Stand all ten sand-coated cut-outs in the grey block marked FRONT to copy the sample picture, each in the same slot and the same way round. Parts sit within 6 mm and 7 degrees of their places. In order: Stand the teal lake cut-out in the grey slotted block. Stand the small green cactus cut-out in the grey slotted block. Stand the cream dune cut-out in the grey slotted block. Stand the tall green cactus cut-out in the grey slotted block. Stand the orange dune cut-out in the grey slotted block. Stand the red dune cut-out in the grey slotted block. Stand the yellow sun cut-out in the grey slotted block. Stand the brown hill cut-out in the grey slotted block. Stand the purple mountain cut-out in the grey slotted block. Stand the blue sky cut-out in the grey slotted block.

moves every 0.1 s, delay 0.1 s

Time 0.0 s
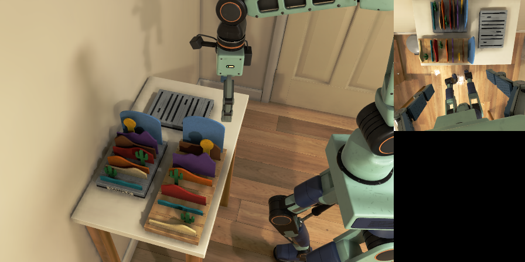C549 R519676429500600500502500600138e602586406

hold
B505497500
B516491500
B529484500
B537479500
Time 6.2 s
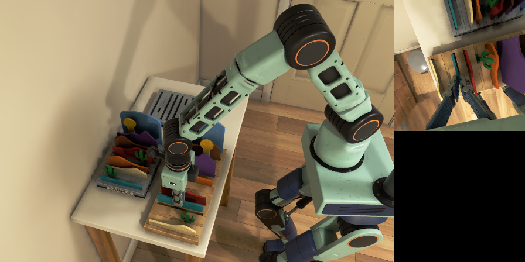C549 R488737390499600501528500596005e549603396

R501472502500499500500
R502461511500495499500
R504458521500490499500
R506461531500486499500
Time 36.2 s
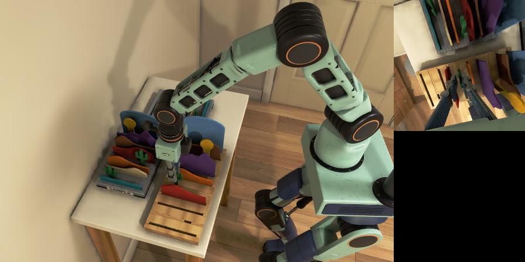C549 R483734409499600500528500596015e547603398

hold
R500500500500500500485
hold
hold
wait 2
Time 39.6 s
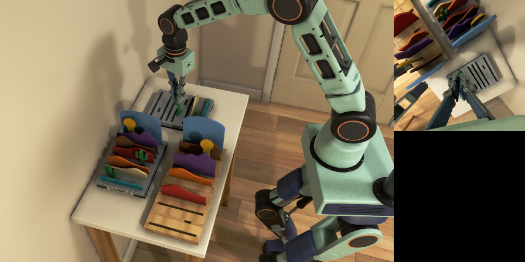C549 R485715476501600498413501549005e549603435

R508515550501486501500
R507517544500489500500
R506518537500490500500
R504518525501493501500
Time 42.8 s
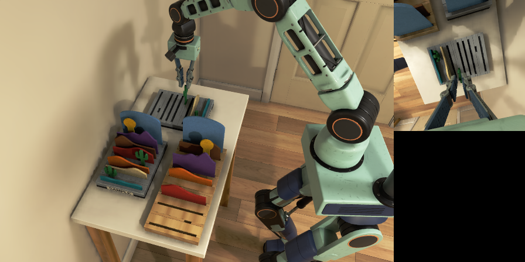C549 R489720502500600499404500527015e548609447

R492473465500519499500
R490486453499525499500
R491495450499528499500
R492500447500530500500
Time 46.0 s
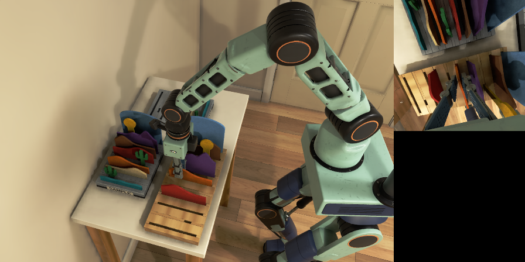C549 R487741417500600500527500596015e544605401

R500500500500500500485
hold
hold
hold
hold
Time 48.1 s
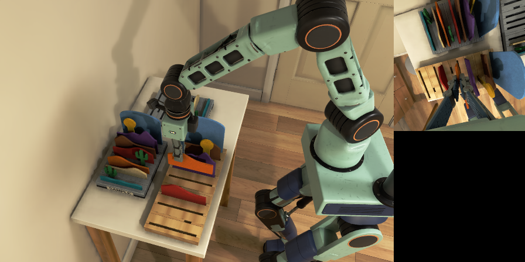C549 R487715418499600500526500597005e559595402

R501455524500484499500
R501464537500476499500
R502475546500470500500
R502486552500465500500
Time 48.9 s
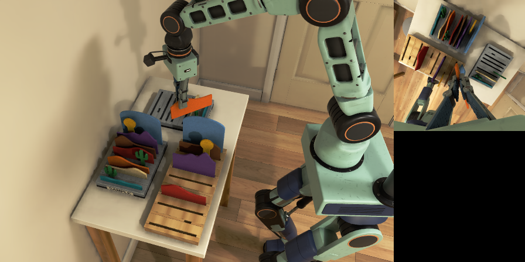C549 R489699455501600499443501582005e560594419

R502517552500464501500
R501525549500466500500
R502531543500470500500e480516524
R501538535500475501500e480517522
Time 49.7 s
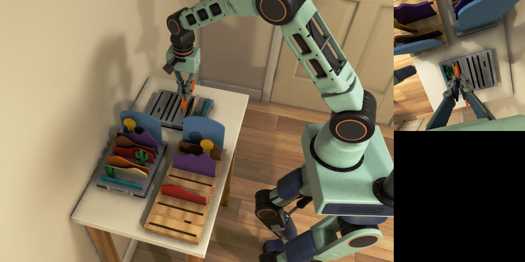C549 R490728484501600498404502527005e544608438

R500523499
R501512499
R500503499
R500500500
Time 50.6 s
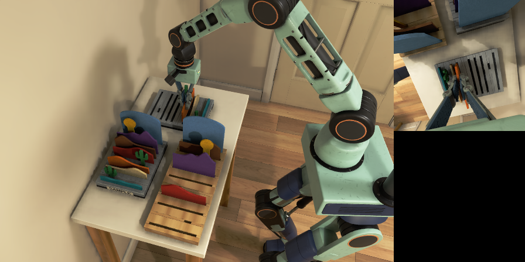C549 R490736484501600499404501527005e541611440

R500507499
R500507499
R500508500
R500508501
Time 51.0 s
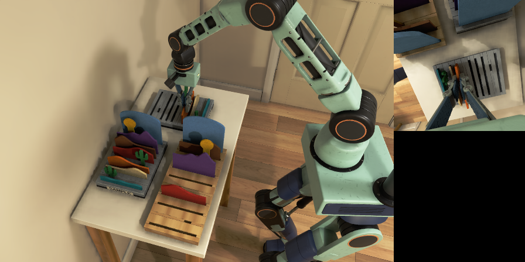C549 R490739484501600499404501527005e540612440

R500506500
R499503500
hold
hold
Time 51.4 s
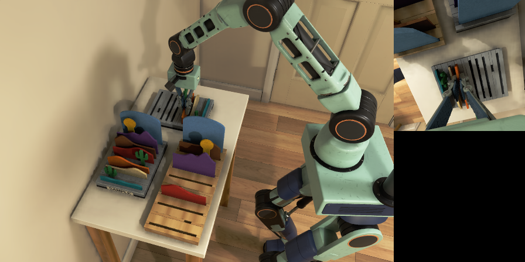C549 R490741484501600499404501527005e539613441

R500501500500500501514
R500501500500500501509
hold
hold
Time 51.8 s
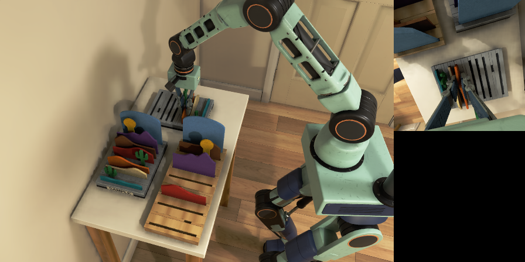C549 R490741484500600499404501527015e539613441

hold
hold
R500486500
R500471499
R499459496
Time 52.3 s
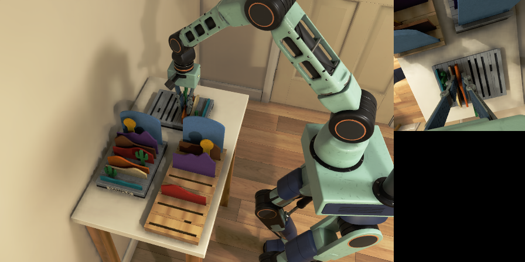C549 R490735484500600499404500527015e542610439

R497456491
R490462478e510486479
R486474464500500499500
R483485455500502499500
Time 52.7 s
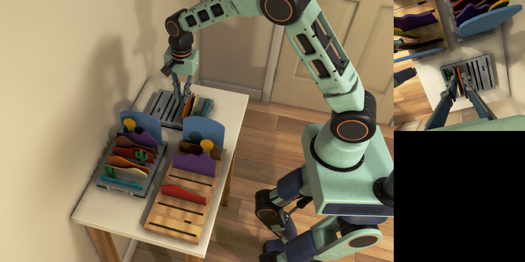C549 R486719475500600499404500527015e547603431

R485490452500506499500
R488495451500512499500
R490498448500518500500
R493500448500524500500
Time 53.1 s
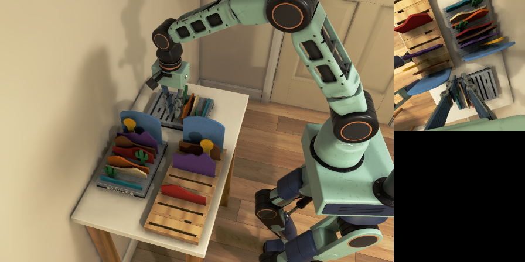C549 R480716453501600500410501543015e548601421

R497502449499529500500
R500504449499532500500
R504505450500534500500
R507507448500537500500e508498469
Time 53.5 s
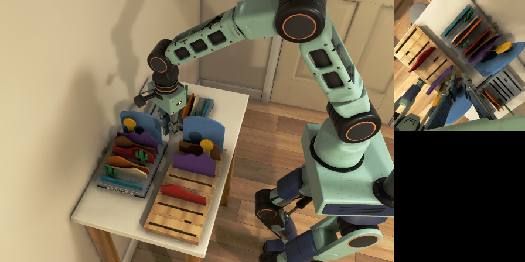C549 R480718431500600500439500579015e551599409

R510509450500538500500e508499469
R512510452499539500500e509499472
R515512454499539500500
R515514458500536500500
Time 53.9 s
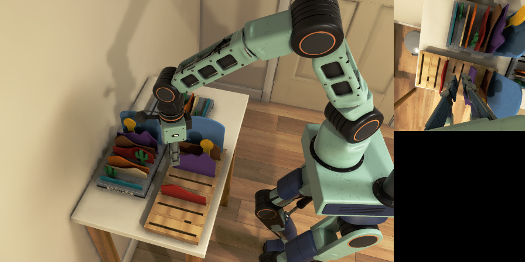C549 R485722410500600500492500600015e555599396

R514516465500531500500
R511515477499522500500
R507514486499513500500
R503508494
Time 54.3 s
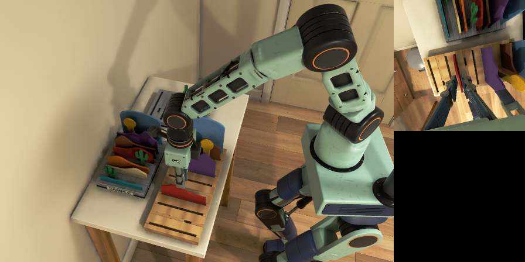C549 R490729399499600500526500596015e556600389

R501503498500501500500
hold
hold
R499508500
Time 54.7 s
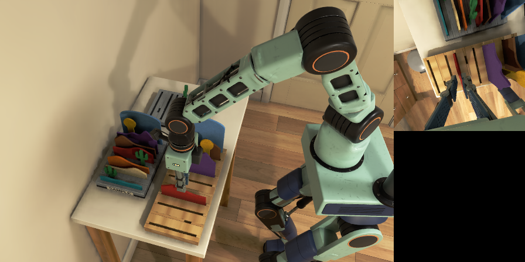C549 R490729398499600500527500596015e556600389

R499516500
R499521500
R500521500
R500518500
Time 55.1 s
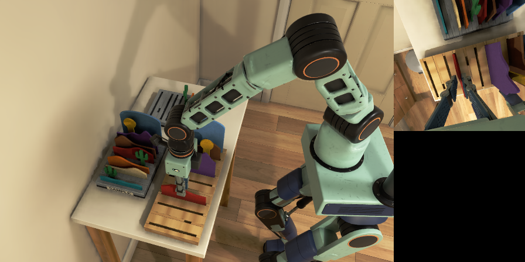C549 R490737398500600500527500596015e551604388

R500513500500501500500
R500507500
hold
hold
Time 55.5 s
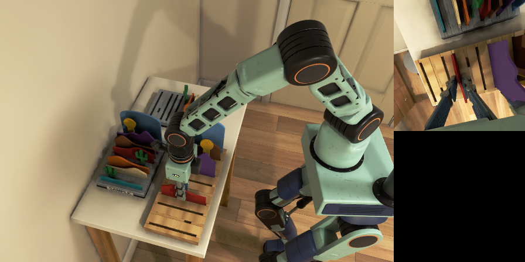C549 R490741398500600501528500596015e549606387

R500500500500500500485
hold
hold
hold
hold
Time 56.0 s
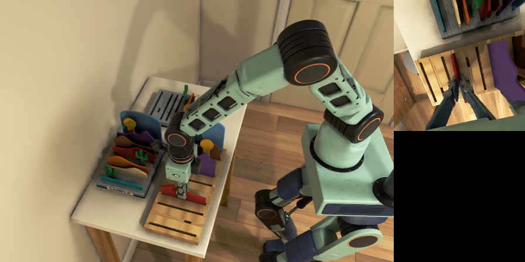C549 R490741398500600501528500596005e549606387

hold
hold
R500497500
R500494500
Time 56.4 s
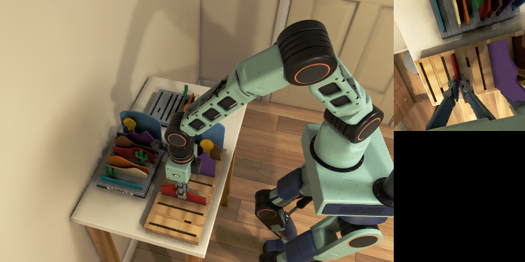C549 R490741398500600501528500596005e549605387

R500490500
R500487500
R500484500
R501484500
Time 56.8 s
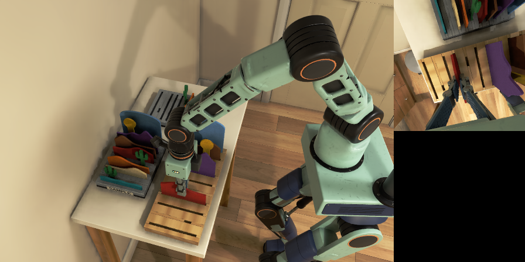C549 R490735398500600501528500596005e552603388

R500490500
hold
hold
hold
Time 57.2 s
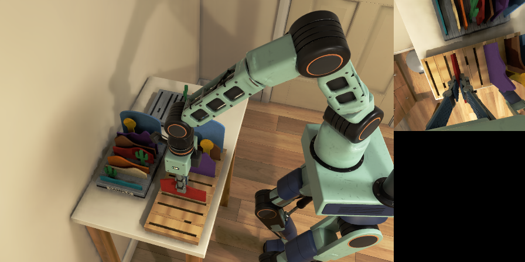C549 R490733398500600501528499596005e553602388

R496488502500510500500
R490477506500522500500
R485474515500534501500e504500495
R483477525499543501500e498503495
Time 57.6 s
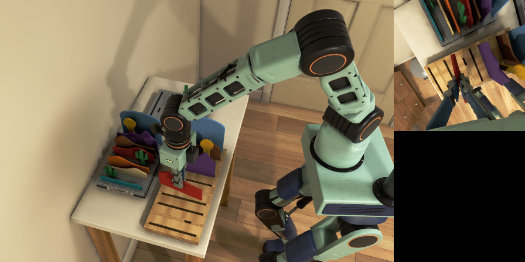C549 R486725402499600501556500583005e555601387

R484481535499545500500
R485484545500543500500
R489487551500539501500
R493490552500533501500
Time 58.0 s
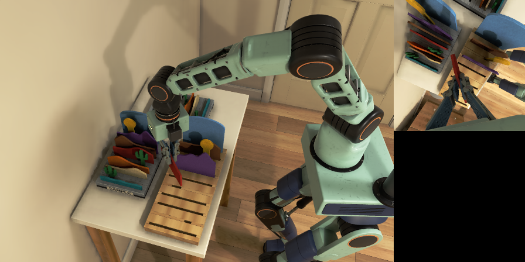C549 R480718420499600500594501533005e551603389

R496492554500529500500
R497493554500524500500
R498495554500521501500
R499496554501518501500e483509517
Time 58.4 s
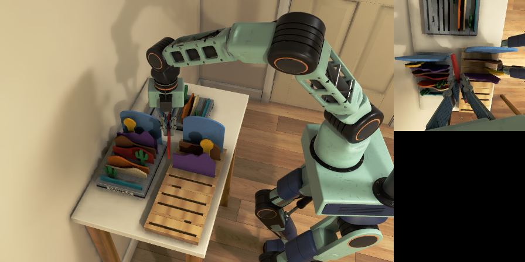C549 R479715443499600500600501495005e544606396

R501497554501515500500e482511519
R501497553500512500500e483511523
R502498553500509501500
R503499555501506501500
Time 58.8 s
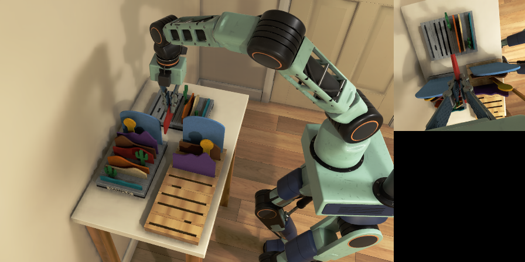C549 R479714467499600500597501476005e536611406

R503501553501503501500
R504504553
R504513548
R503522540
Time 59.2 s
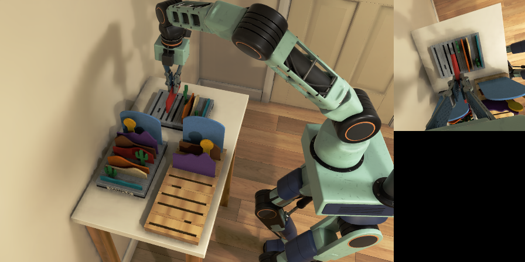C549 R481716489499600500596502474005e531617421

R501532522
R500537507e487518506
R500534499501500500500
R499524499
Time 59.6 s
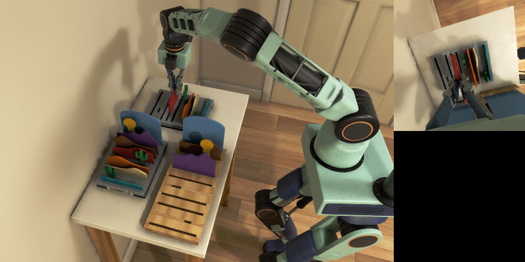C549 R481731494499600501596502474005e525625426

R500512500
hold
hold
hold
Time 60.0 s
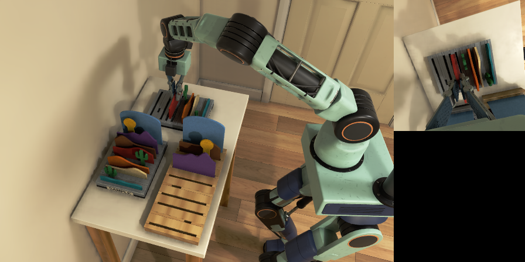C549 R481734495498600501596502474005e525626426

R502504501500500499500
R503508502500500498500
R502508501
R501505500
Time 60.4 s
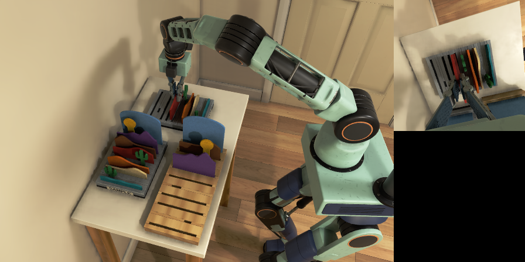C549 R482736495500600501596500474005e524628427

R501505500
R500506501
R500507500
R500508500
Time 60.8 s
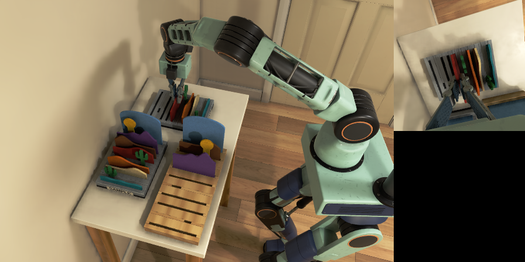C549 R482739495500600501596500473005e523629427

R500508500
R500506500
hold
hold
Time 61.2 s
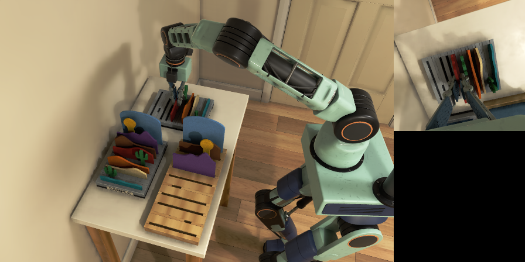C549 R482741495500600501596500474005e523630428

R500500500500500500514
R500500500500500500509
hold
hold
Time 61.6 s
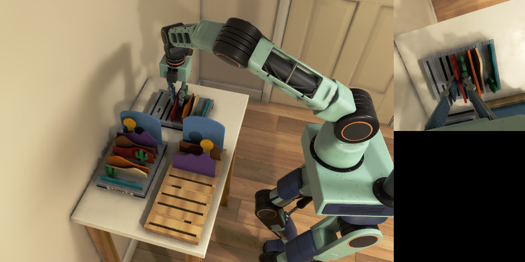C549 R482741495500600501596500474015e523630428

hold
hold
hold
hold
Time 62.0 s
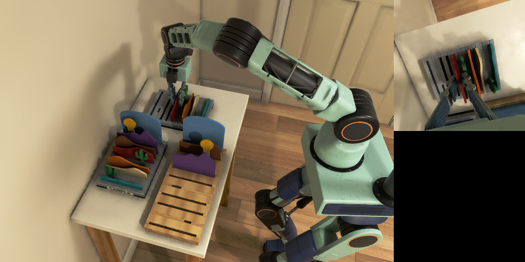C549 R482741495500600501596500474015e523630428

hold
R500485500
R500469500
R500454500
R501451497499498499500
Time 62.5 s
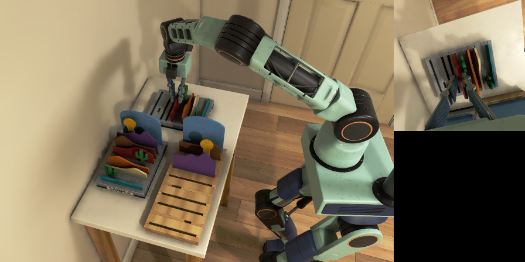C549 R482732495500600501596501474015e526624426

R506454485499490499500e517475485
R512462472500480500500
R517474459500472500500
R519483454500467499500
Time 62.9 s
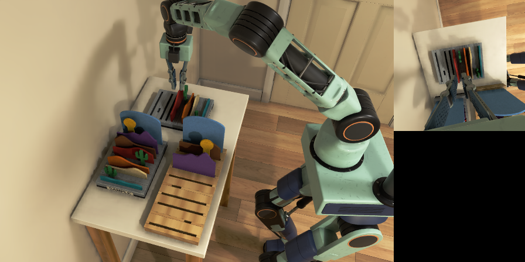C549 R485714487499600501600501494015e536611418

R520489450500464499500
R520492449500464499500
R521494449500464499500
R521497448500463499500
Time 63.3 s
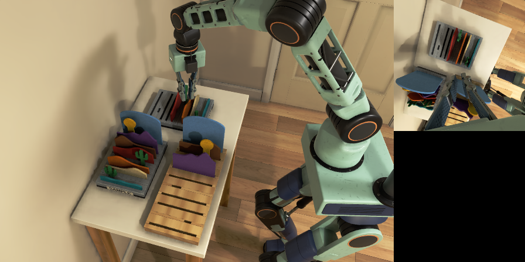C549 R494709465499600501589500546015e554597409

R521499449500463498500
R520502450499464498500
R518506454499468499500
R517509459500471499500
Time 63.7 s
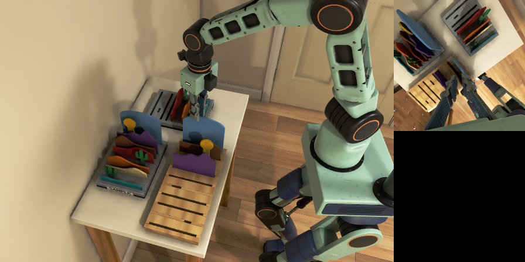C549 R503709443500600501552499585015e570590408

R512512471500479499500
R506513483499489499500
R502509493499496500500
hold
